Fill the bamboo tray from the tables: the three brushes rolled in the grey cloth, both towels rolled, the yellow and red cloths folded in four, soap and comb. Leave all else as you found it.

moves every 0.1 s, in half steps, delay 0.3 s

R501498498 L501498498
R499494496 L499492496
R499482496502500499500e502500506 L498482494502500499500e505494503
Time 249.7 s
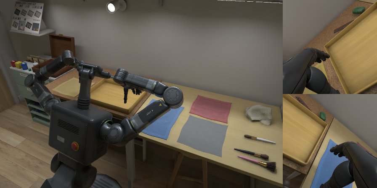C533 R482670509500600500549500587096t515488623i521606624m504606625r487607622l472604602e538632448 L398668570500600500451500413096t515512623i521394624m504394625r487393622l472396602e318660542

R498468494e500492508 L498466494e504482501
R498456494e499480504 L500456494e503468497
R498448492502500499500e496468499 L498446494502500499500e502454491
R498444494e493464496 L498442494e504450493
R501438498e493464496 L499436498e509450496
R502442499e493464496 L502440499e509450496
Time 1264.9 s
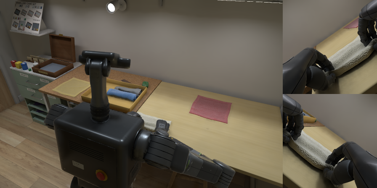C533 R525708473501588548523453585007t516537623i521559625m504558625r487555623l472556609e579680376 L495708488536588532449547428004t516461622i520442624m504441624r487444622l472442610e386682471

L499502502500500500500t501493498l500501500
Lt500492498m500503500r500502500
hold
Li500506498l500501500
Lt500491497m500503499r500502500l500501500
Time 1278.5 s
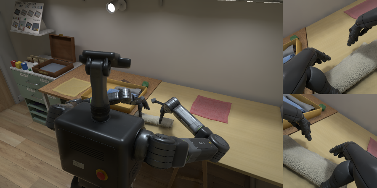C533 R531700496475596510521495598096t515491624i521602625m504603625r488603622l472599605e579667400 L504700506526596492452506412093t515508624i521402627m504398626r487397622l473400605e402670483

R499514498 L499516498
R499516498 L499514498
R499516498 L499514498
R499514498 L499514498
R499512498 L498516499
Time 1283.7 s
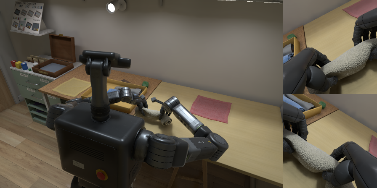C533 R530699497473596508523498597015t517529624i521560626m504559626r487554622l472554609e579667402 L504699507525596488451502413014t518470625i521439626m504442626r487446622l472446609e402670483

R494460508501504498500 L493460512
R496458507502504499500 L493460512502504499500
R494458508502504499500 L495458514
R494460508502504499500 L493458514504504499500
R494462508504504499500 L495460512
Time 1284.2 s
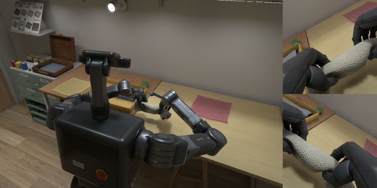C533 R529689499475596511527497596015t516529624i521561626m504559626r487554622l472554609e577663406 L503689510525596488448503415014t518469625i521439625m504442626r487446622l472446609e401663486

R497474505502502499500 L496472507
R500486500
hold
hold
hold
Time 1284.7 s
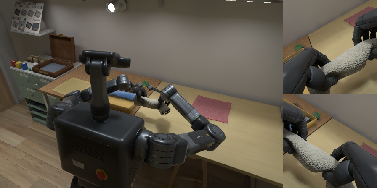C533 R528682501475596512529495596015t516529624i521561626m504559626r487554622l472554609e577660409 L502682513525596489446505416014t518469625i521439625m504442626r487446622l472446609e401660488

hold
B501506500
B504516500
B507528500
B510539501
L491500504499500498500 B512549501
L494498502 B513557501
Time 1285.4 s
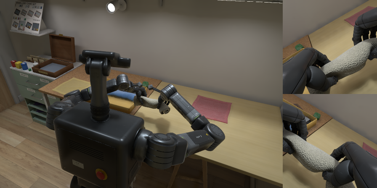C533 R526682503475596513529495596015t516529624i521561626m504559626r487554622l472554609e572660413 L500682515525596490446505416014t518469625i521439625m504442626r487446622l472446609e397660491

B514562500
B516564500
B516566500
B516566501
B515564501
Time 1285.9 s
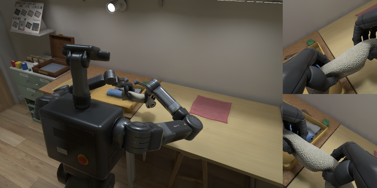C533 R502682522475596512529495596015t516529624i521561626m504559626r487554622l472554609e548660432 L476682533525596489446505416014t518469625i521439625m504442626r487446622l472446609e372660510

B515559501
B512552500
B510543500
B508532500
L503496495 B506521500
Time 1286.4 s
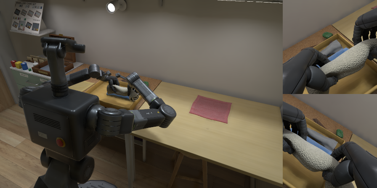C533 R477682541475596512529495596015t516529624i521561626m504559626r487554622l472554609e526660449 L451682553526596489446505416014t518469625i521439625m504442626r487446622l472446609e351660527

B503510500
hold
hold
hold
hold
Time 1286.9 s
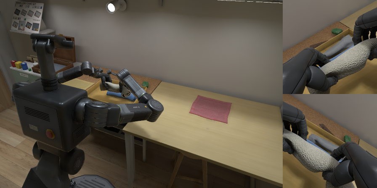C533 R464682551476596512529495596015t516529624i521561626m504559626r487554622l472554609e514660459 L439682563526596489446505416014t518469625i521439625m504442626r487446622l472446609e338660536

hold
hold
hold
hold
R502512501 L501512502
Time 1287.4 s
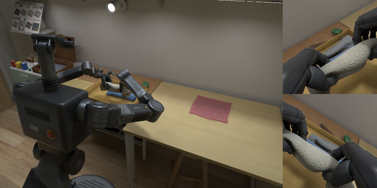C533 R465682551475596512529495596015t516529624i521561626m504559626r487554622l472554609e514660459 L439682562526596489446505416014t518469625i521439625m504442626r487446622l472446609e338660536

R503526505 L502526506
R503538505 L502536508
R503536505 L500536508
R503536505 L500536506
R505534505 L500534506
